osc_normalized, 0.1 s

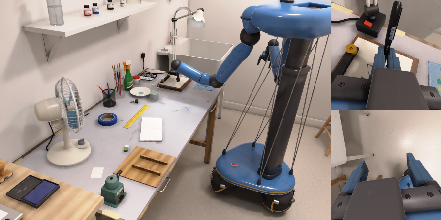R 364 -410 861, 36 -24 -90, -80 -57 -16, 80. L 671 241 844, 59 -60 -53, -71 -70 0, 9. Base. Camera -941 1589 1660, 70 -53 -48, -60 -80 2

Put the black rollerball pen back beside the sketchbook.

[0.000, 0.000, 0.000, 0.000, 0.000, 0.000, -0.70, -0.008, 0.008, 0.024, 0.000, 0.000, 0.000, 1.00, 0.000, 0.000, 0.000]
